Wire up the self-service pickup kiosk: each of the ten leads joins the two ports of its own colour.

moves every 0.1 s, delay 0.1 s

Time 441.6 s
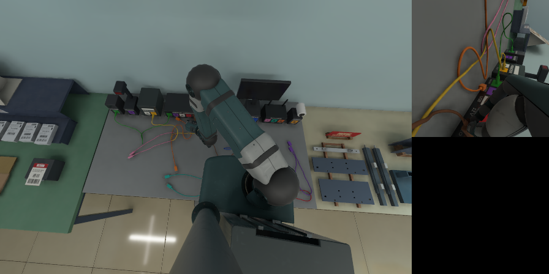C567 R478716363513561578401507511000t515537624i518547624m506543573e494591330 E509569

Rt501515496i502491496m500500497
Rt501507499i500499500m500500497
Rt501503499i499500500m500500497
Rm500500497
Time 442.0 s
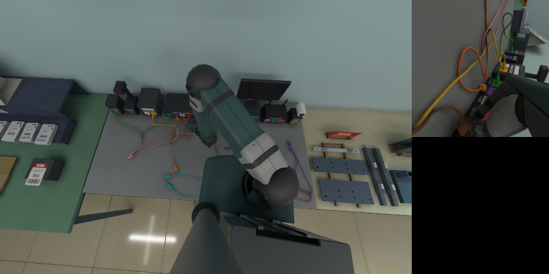C567 R478716363513561578401507511000t515540624i518550625m506544569e494591330 E509569

Ri500498499
hold
R500500501
Rm500500501
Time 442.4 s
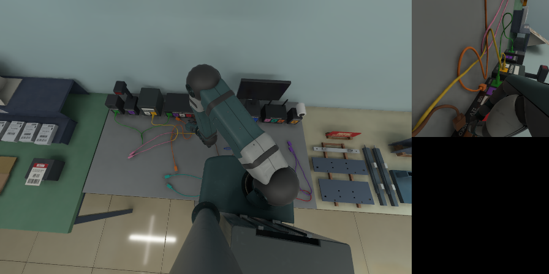C567 R478716363513561578401507511000t514538624i518548625m506544567e494591330 E509569

R500500502i500501500
R500500502500501500500t500504499
R500500504
R501500505
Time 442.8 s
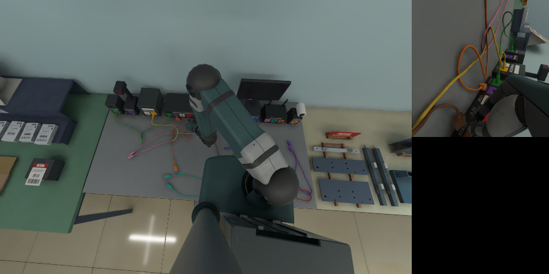C567 R478716363513562578401507511000t514537624i518548625m506544568e494591330 E509569

R501499506500501500500
R500499506t501503499
R500500506500501500500
R500500505
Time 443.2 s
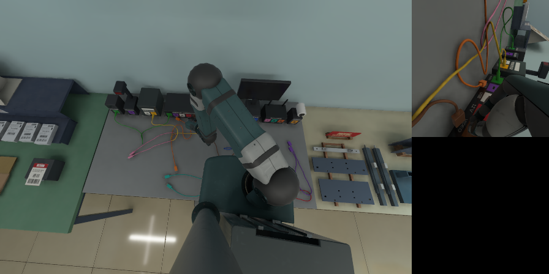C567 R478716366514562578401507512000t514537624i518548625m506544568e495591331 E509569

R499500503i500502500
hold
R501500499
R504500499500501500500
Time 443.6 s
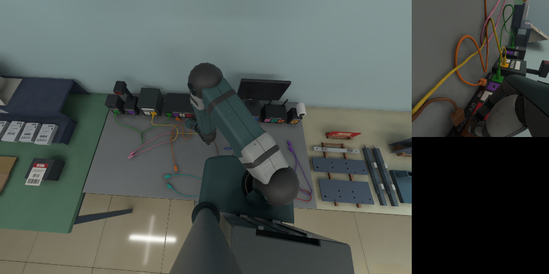C567 R478716367514562578401507513000t514537624i518548625m506544568e495591331 E509569

R503500500i500502500
R500500500500500500500
R498500500t500503498
hold
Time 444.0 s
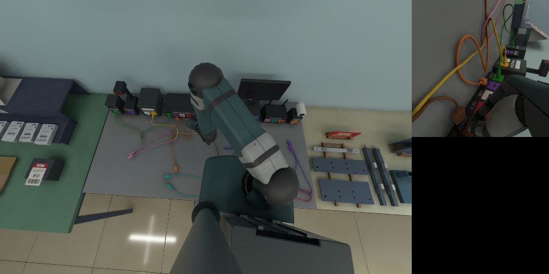C567 R479716367514562577401507513000t514537624i518548625m506544568e496591331 E509569

Ri500502500
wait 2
Ri500502500
hold
R500500501t500498500i499507501m500500502
Rt500491501i499517503m500500504
Rt500486501i498522502m500500506
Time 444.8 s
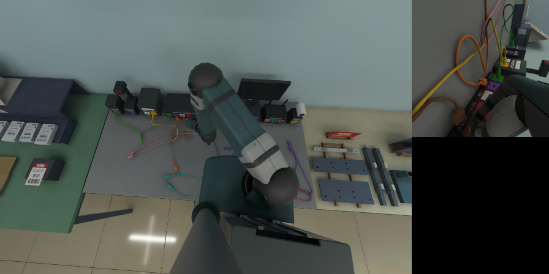C567 R478716367514562577401507513000t514536623i518550625m506543569e495591331 E509569

Ri498518500
Rt501494500i499510498
Ri499504499
Rt501500500
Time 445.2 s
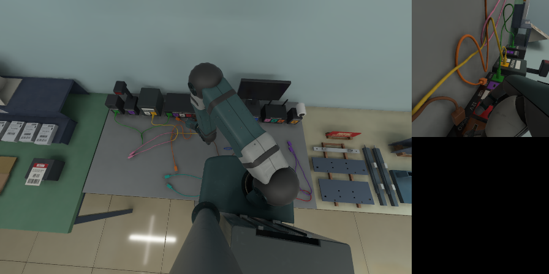C567 R478716367514562577401507513018t514524624i516569626m506543574e496591331 E509569

Rt500501500
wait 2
R500498497
R500495494500499500500
R499493492
R498492491500498500500
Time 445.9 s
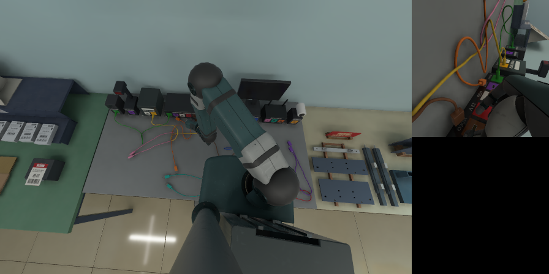C567 R478716366514562577401507513017t515524624i516570626m506543574e495590330 E509569

R498490487500498500500
R498487484500497500500
R498487483500497500500t500501501
R498488485500497500500
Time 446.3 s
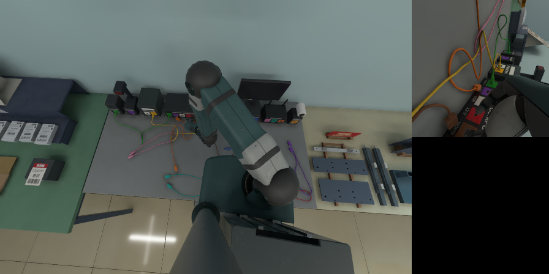C567 R477711361512562578401507509017t515524624i516570626m506543574e494586328 E509569

R499490487t500501500
R499490489500498500500
R500494493
hold
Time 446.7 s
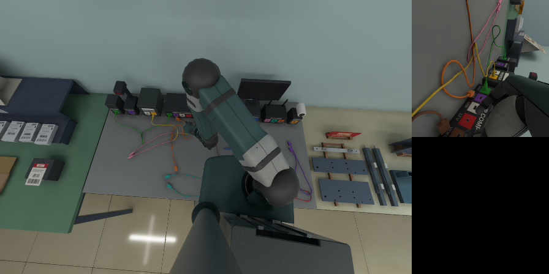C567 R477707355509562578400507506016t515526624i516570626m506543574e493582325 E509569

hold
hold
R501506505500504505500
R503511511500507510500
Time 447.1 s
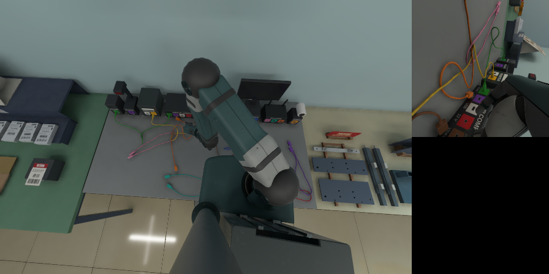C567 R477706355509562578400507506016t515526624i516570626m506543574e492581325 E509569

R504515515500509512500
R504516516500509513500
R504519516500510514500
R505521516500509514500
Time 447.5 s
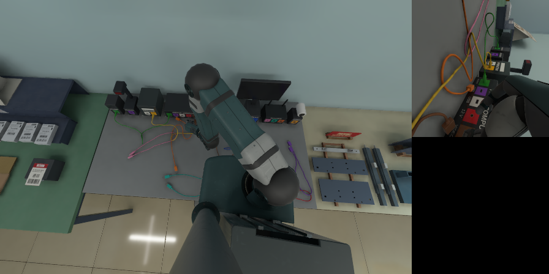C567 R478712360508563577402492517016t515526624i516570626m506543574e494591329 E509569

R504521511500506509500
R502519505500503505500
R500515501
R500511500
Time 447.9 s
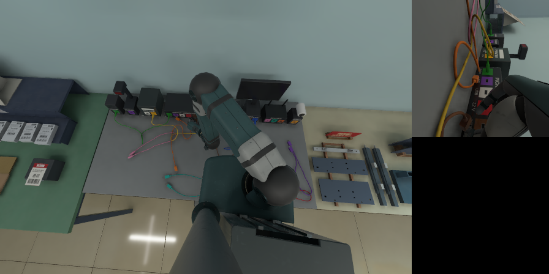C567 R479720364506564576406478526016t515526624i516570626m506543574e495603333 E509569

R500507500
hold
Rt503498501
Rt503503501i500495500
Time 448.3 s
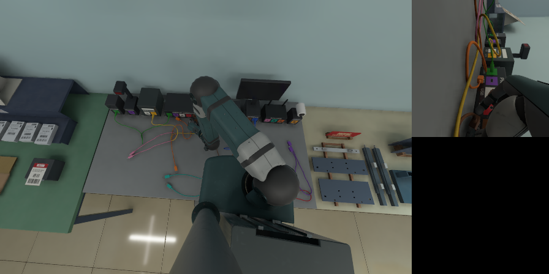C567 R479723365506564577406478526015t512527624i516570626m506543574e495606334 E509569

R500501500
Rt503504501i500495500
Rt503505500i500494500
Rt503506500i500494500
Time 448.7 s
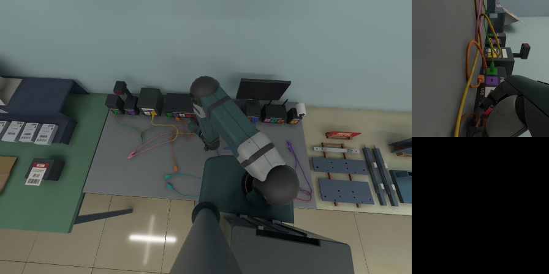C567 R479723365506564576406478526010t512530625i516565626m506543574e495606334 E509569

R499501500t503503499i500497499
Rt503508498i501492497m500500499
Rt504515495i502485494m500500497
Rt505519494i503482494
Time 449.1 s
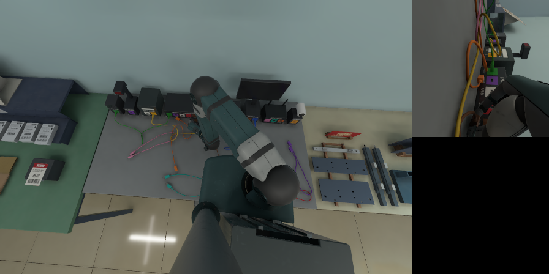C567 R479723365506564576406478526007t512531624i516562626m506544574e495606334 E509569

Rt504518494m500500497
Rm500500497
Rt504514496i502485495m500500497
Rt503508498i500489497m500500497
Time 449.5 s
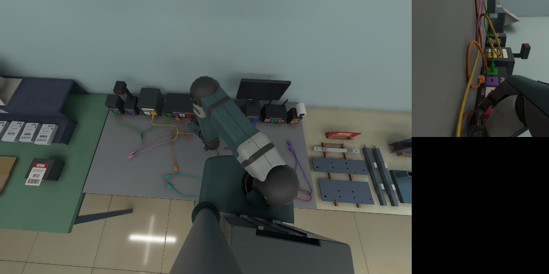C567 R479724365506564576406478526005t513533624i517562626m506544570e495606334 E509569

Rt503507498i500490497m500500497
R500498497t503508498m500500497
R500495494500499500500m500500497
R500493492m500500497
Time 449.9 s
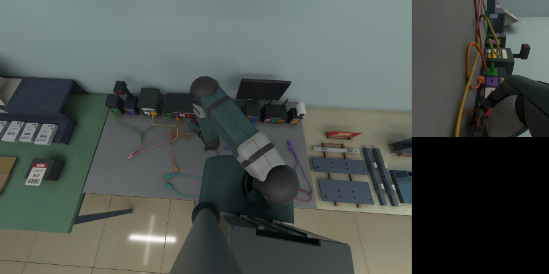C567 R479723364506564576406478526006t513532624i515563626m506544567e495606333 E509569

R499492492501498500500
R499492494501498499500
R500493496501498498500t501509498m500501499
R500496498
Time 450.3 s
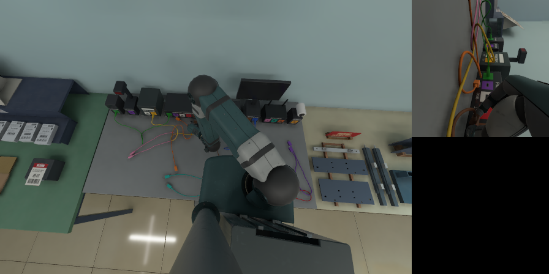C567 R479720361505563577405478523006t514532624i515562626m507544564e494604332 E509569

hold
R500498500501499498500
R500497500501499497500
R500496500501498496500
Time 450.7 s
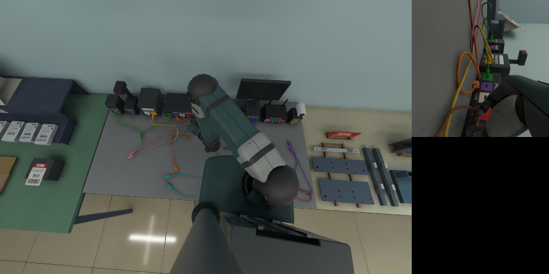C567 R479719361505563578404481522007t514532624i515562626m507545563e493602332 E509569

R500497500502498496500
Rt500509498
hold
R500498501501499498500
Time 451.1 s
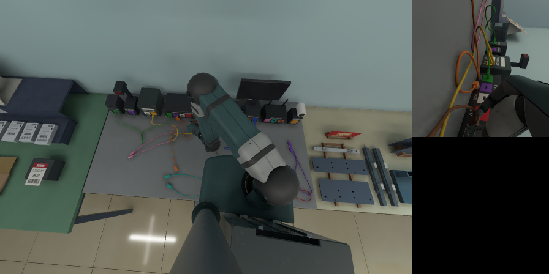C567 R479718361506561579403484520007t514532624i515562626m507545563e493601332 E509569

R500497501501498496500
R500497500501498496500
R500497500502498497500
R500497500502498497500
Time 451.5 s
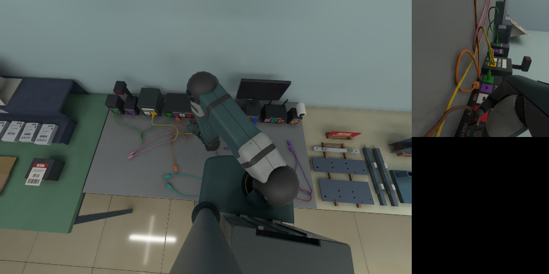C567 R479717361507559580402488517007t513532625i515562626m507545563e493599332 E509569

hold
R500499500
R501499500500500499500t500509497
hold
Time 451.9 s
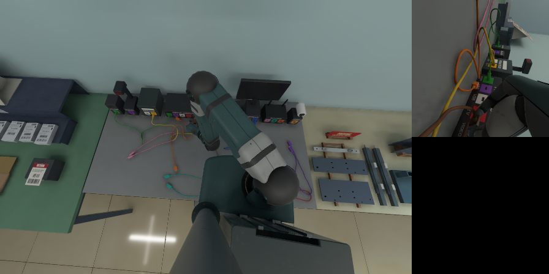C567 R479716361507558581402490516007t513532625i515562626m507545563e493598331 E509569

hold
hold
R500500501500500499500t500510497i502488496
R500500502500499498500t501514496i503484495
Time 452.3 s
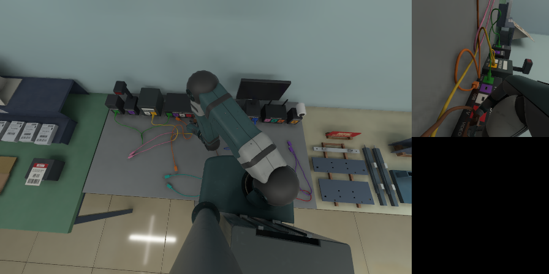C567 R479716361508558581402491515007t512532624i515562626m507545563e493598331 E509569

R500500503500499497500t502515495i503483494
R500500503500499497500
R500500503500499496500
R500501502500499496500
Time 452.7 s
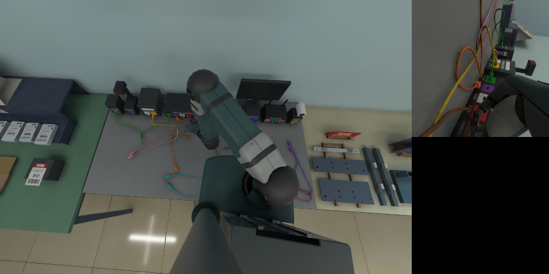C567 R479716362509558581401495514006t511532624i516562626m507545563e494597331 E509569

R500500502500499497500
R501500502500499497500
R501500503
R500500503
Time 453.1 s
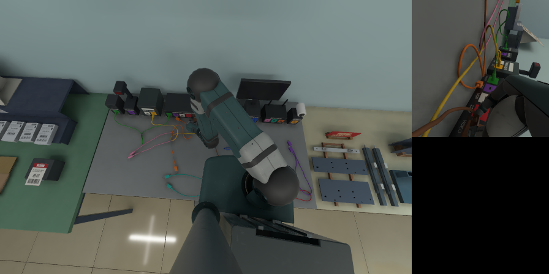C567 R479716363510557582401500513006t511532624i516561626m507545563e494596331 E509569

R500500504
R500500504500501500500
R501500503
hold
